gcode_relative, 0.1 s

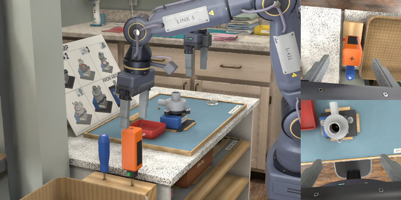R 445 -16 200, 0 0 -100, 0 -100 0, 110. L 428 433 164, 9 0 -100, 0 100 0, 80. Base. Camera -157 1469 546, 44 -85 -27, -89 -46 -1

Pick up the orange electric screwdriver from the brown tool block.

T2 G91 G1 X1.2 Y0.7 Z-21.6
